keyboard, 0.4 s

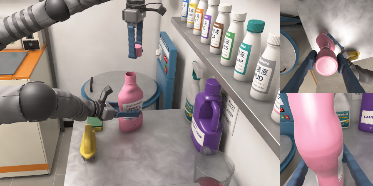R -25 638 954, 78 35 52, 55 0 -83, 58. L -11 369 945, 0 100 0, -33 0 -94, 48. Camera 1593, 1 50 86, 100 -1 0

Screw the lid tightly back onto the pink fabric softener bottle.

R> d1 f1 x10 L> x10
